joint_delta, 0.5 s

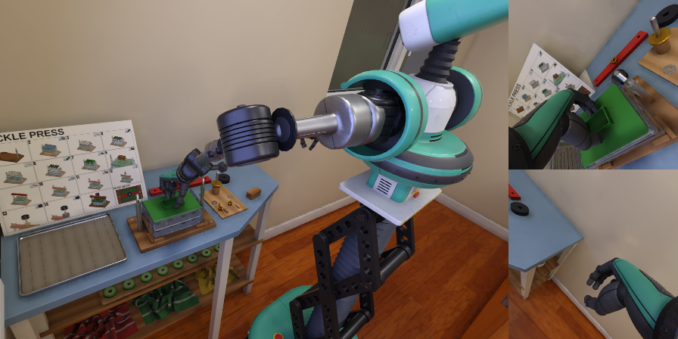R joints 81 65 -112 115 -146 43 -112, 447 -217 154, 0 0 -100, 98 18 0, 18, tips 15 30 125, 24 63 125, 6 63 126, -10 40 66, -21 39 60. L joints 86 82 -125 99 33 -27 52, 429 468 111, 0 22 -97, -100 6 1, 37, tips 15 -20 125, 24 -72 126, 6 -72 126, -10 -43 56, -22 -41 51. Torso joints 426. Base. Camera -253 808 718, 60 -61 -52, -63 -76 15

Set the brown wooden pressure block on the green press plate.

R500500500500500500500501t500499500m500501500r500500500l500500500 L499500500501498499502509t500504500i500495500m500495500r500502506l500502505 B500500500
